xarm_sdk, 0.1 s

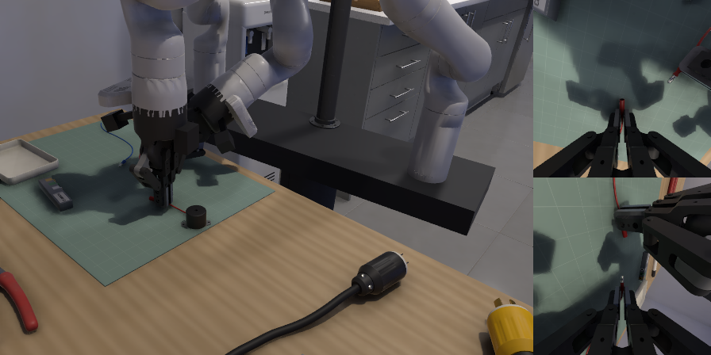R 602 -15 40, 75 -38 -54, 55 -10 83, 5. L 666 61 27, 0 -1 -100, -98 -17 0, 4. Camera 1126 511 418, -75 -44 -49, -54 84 7
right.set_servo_cartesian([601.7, -15.4, 39.6, 123.2, 7.8, 68.0])
right.set_gripper_position(46)
left.set_servo_cartesian([666.2, 60.7, 27.0, 179.8, -0.5, -80.1])
left.set_gripper_position(44)

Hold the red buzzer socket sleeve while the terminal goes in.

right.set_servo_cartesian([604.2, -11.1, 38.6, 123.2, 7.8, 68.0])
right.set_gripper_position(0)
left.set_servo_cartesian([664.2, 62.2, 31.6, 179.0, -1.6, -85.6])
left.set_gripper_position(0)
